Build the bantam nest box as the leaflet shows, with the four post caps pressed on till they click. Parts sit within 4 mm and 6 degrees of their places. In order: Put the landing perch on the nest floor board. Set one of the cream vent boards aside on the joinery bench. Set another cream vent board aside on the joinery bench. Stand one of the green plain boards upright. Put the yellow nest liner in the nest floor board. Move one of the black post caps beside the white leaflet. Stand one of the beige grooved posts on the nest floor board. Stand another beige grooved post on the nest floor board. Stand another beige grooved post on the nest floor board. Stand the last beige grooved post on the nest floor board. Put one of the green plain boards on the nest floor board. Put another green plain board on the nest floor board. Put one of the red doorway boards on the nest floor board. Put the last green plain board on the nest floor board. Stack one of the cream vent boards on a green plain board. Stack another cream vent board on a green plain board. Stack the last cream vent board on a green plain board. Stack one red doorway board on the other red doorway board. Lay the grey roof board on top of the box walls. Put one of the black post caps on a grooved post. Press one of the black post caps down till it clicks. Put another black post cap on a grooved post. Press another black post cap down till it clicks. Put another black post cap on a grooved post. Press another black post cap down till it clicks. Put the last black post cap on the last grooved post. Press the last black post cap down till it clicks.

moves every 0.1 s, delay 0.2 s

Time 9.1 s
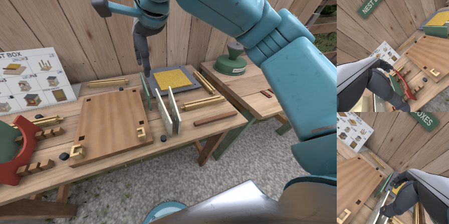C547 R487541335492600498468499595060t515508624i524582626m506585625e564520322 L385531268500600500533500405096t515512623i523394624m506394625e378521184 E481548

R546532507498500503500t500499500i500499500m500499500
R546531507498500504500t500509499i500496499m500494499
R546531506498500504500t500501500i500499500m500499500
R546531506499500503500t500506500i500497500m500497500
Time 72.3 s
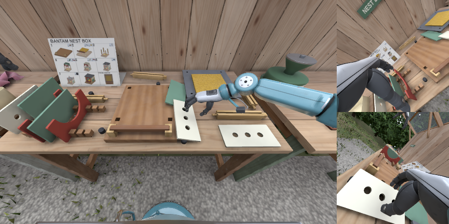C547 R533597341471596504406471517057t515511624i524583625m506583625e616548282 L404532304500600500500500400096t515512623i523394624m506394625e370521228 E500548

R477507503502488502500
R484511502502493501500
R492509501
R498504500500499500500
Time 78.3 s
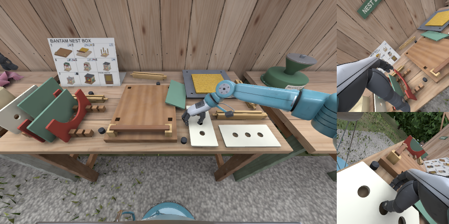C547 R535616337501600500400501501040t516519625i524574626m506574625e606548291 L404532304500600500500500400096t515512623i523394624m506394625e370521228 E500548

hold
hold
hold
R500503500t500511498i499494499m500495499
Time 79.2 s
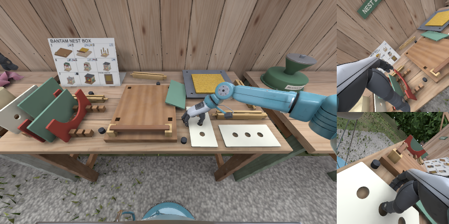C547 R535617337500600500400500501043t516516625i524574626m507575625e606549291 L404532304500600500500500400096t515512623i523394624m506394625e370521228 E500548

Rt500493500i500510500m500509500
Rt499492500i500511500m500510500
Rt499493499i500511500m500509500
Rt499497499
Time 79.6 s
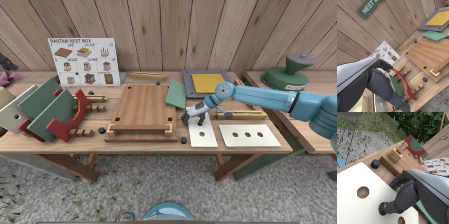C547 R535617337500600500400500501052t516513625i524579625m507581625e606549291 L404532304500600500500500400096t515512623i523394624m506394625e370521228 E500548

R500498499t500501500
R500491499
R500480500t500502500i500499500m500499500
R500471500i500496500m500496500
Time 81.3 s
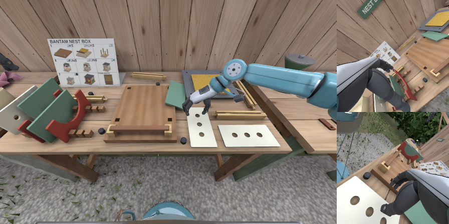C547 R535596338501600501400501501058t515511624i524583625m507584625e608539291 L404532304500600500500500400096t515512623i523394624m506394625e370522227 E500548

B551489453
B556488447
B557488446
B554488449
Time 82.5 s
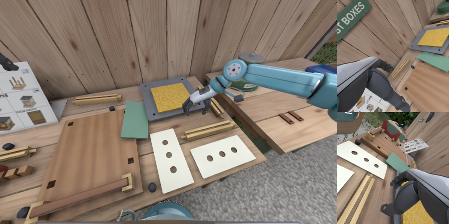C547 R535596337500600500400500501058t515511624i524583625m507584625e608539291 L404532304500600500500500400096t515512623i523394624m506394625e370521228 E500548

hold
hold
hold
hold
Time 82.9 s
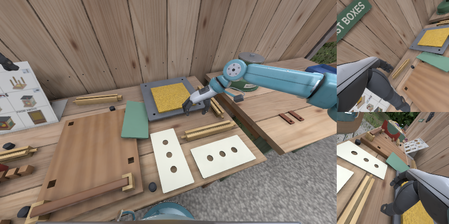C547 R535596337501600500400501501058t515511624i524583625m507584625e608539290 L404532304500600500500500400096t515512623i523394624m506394625e370521228 E500548

hold
Le502492493
Le505482485
Le508475480
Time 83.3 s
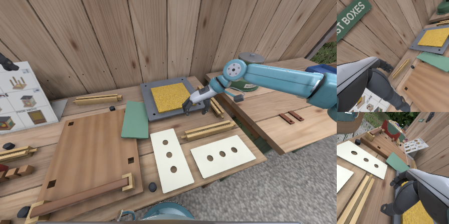C547 R535596337501600500400501501058t515511624i524583625m507584625e608539290 L404532304500600500500500400096t515512623i523394624m506394625e370521228 E500548

Le510473480
Le512473481
Le511478485
hold
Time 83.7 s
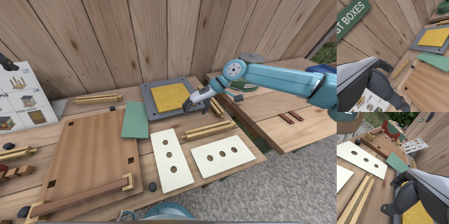C547 R535596337501600500400501501058t515511624i524583625m507584625e608539290 L404532304500600500500500400096t515512623i523394624m506394625e373512221 E500548

hold
hold
R490502497500499500500 L503504503501503499500t500495501i500509501m500506500
R478503493500498500500 L506509506503507497500t500489501i500514501m500511500
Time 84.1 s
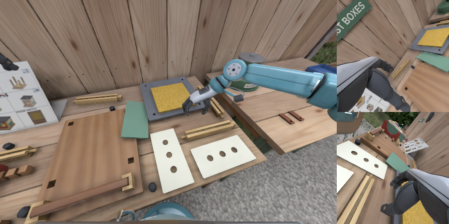C547 R535596337501600500400501501058t515511624i524583625m507584625e608539290 L404532304500600500500500400096t515512623i523394624m506394625e375507217 E500548

R464506489500497500500 L509514510505511495500t500488501i501514500m500512500
R455507487500496500500e475500515 L511517513507514494500t500487500i501511500m500512500
R450508485500495500500e469500517 L513519514508516493500t500488500i500512500m500512500
R449507484500495501500e467501516 L514519514508517493500t500488500i500513500m500512500
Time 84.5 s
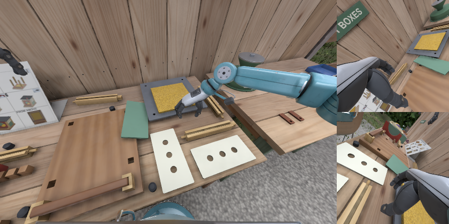C547 R524598334501600500400501498058t515511624i524583625m507584625e604540293 L407536307505600505489505401078t515500624i524410625m506406625e373512219 E500548

R449508484500496501500 L514519514508516493500t500488500i500512500m500512500
R449508485500496501500 L514520515508516493500t500489500i500512500m500512500
R451510485500496500500 L514520515508516493500t500490500i500505500m500512500
R456513486500496500500e464505509 L513520515508516493500t500491500i500505500m500507500
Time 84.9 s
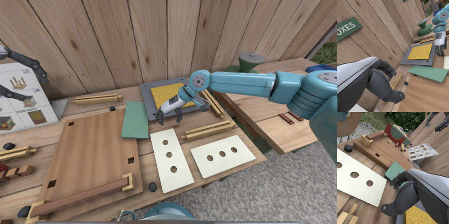C547 R503601327500600500400500491058t515511624i524583625m507584625e591540300 L413545314517598513467519407048t515486624i524425625m506421625e370522221 E500548

R470516491 L513520515508516493500t500497500i500503500m500505500
R483517495501498501500 L513520515508516493500t500497500i500503500m500503500
R494511498 L514519515508516494500
R499505499 L514520515508516494500t501487497i499506498m500506498
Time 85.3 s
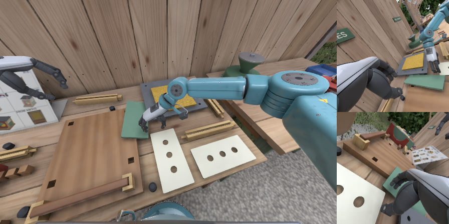C547 R487607322501600500401501486058t515511624i524583625m507584625e576543303 L419553320531593519449533420031t515477625i524431625m506431625e369528226 E500548

L513520515508517493500t500498500i500501500m500501500
L513521515508517493500t500491498i500504499m500505499
L514520515508516494500t499504501i500497501m500498501
L514520515508516494500
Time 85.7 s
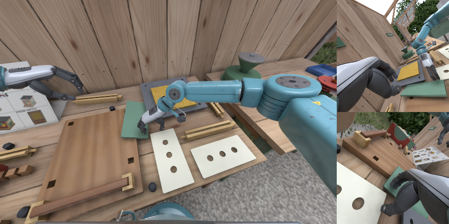C547 R486609322500600500401500485058t515511624i524583625m507584625e574545303 L425561326545587520436547439021t516471624i524435625m506434625e368536235 E500548

L513520516508516493500i500497501
L513521516508516493500
L514522516508516494500
L514524516508516494500
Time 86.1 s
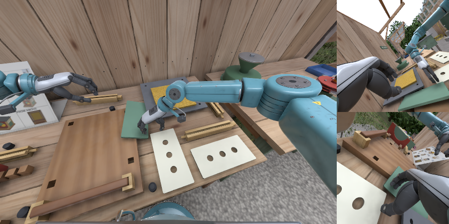C547 R486609322500600500401500485058t515511624i524583625m507584625e575545303 L432569333558580517430559460025t515473624i523433626m506433625e371547247 E500548

L513530516507516494500e529536537
L513536515507515494500e534537536
L512543510505510496500e531533525
R500500500 L510546505
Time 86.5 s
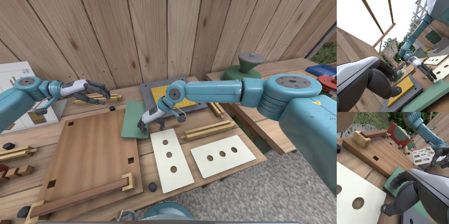C547 R486609322500600500401500485058t515511624i524583625m507584625e575545303 L438580339568572511429569484026t515474624i524432626m506433625e380561262 E500548

L510538502
L510526502
L507512502
L503504500
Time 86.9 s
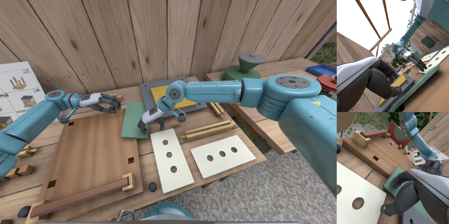C547 R486609322500600500401500485058t515511624i524583625m507584625e575545303 L443597342571570509430571491026t515474624i524432626m506433625e390572269 E500548

hold
L499500500
hold
hold
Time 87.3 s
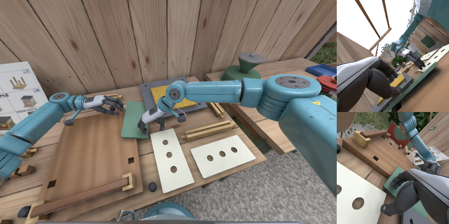C547 R486609322500600500401500485058t515511624i524583625m507584625e575545303 L444599342570570509430571491026t515474624i524432626m506433625e392574269 E500548

hold
hold
R500500499
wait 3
R500505500
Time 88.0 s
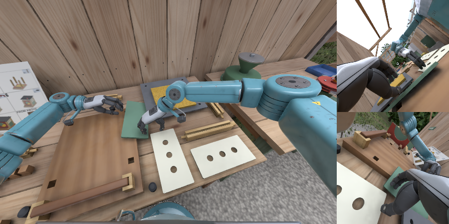C547 R486609322500600500401500485058t515511624i524583625m507584625e575545303 L444599342570570509430571491026t515474624i524432626m506433625e392574269 E500548

R500509500
R499510500499501500500
R499508500
R500506500500500500500
R500506499
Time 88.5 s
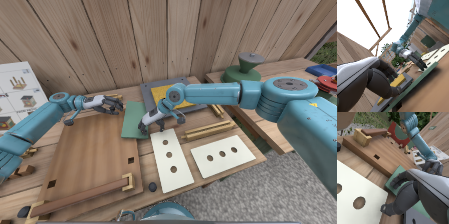C547 R486612322500600500401500486058t515511624i524583625m507584625e574547303 L444599342570570509430571491026t515474624i524432626m506433625e391574269 E500548

R500506499
R500505499
R500503500
hold
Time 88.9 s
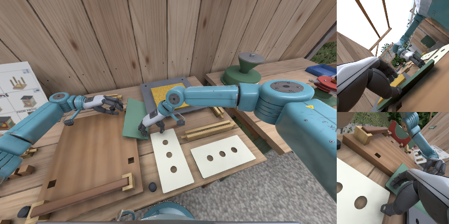C547 R486614322500600500401500486058t515511624i524583625m507584625e574548303 L444599342570570509430571491026t515474624i524432626m506433625e391574269 E500548

hold
Ri500502500 L506506500500500498500
L512512500500500497500
Ri500502501 L516515501
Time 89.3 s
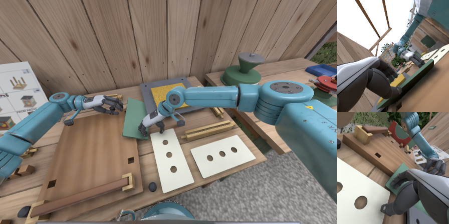C547 R486614322499600500401499486057t515511624i524582625m507583625e574549303 L444599342570570509430571491026t515474624i524432626m506433625e391574269 E500548

L516514501500500498500
L515513501
Ri500503500 L513510502
L508505502
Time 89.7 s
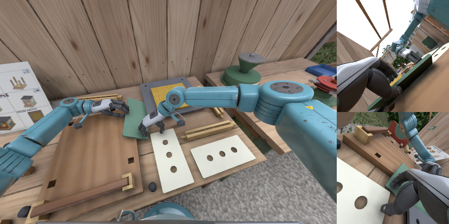C547 R486614322499600500401499486057t515511624i524582626m507583625e574549303 L450605342573568509433574491026t515474624i524432626m506433625e395578270 E500548

hold
hold
Ri500504500 Lt500497500i500504500m500503500
Lt500492500i500509500m500508500
Lt501497499i500502499m500501499
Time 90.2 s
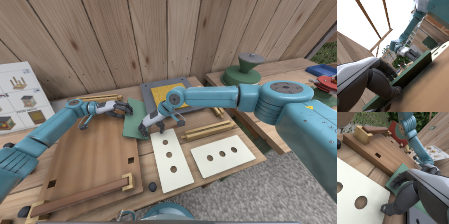C547 R486614322499600500401499486057t515511624i524582626m507583625e574549303 L453606342573568509433574491026t515474624i524433626m506433625e397579271 E500548

Lt501488497i499506498m500505498
Lt500497500i500505500m500504500
Lt500502501i500503501m500503501
Ri500504500 L500500500t500506501i501503501m500503501
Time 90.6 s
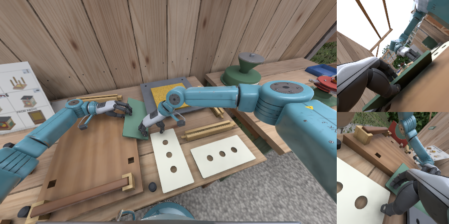C547 R486614322499600500401499486057t515511624i524582625m507583625e574549303 L453606342573568509433574491011t515465623i523440624m506439624e397579271 E500548

Lt501494499i500503499m500503499
Lt502482494i499508496m500507496
Lt503472489i497512494m500511494
Ri501504500 Li497512495
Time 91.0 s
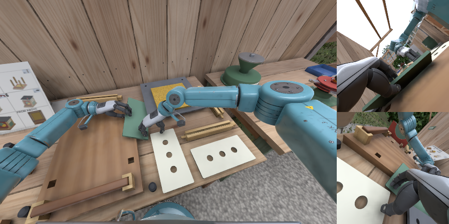C547 R486614322499600500401499486058t515511624i524583625m507583625e574549303 L453606342573568509433574491007t516466624i524444625m506443625e397579271 E500548

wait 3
R500501500
R503495500i500504500
R507486502
R516476505i500499500
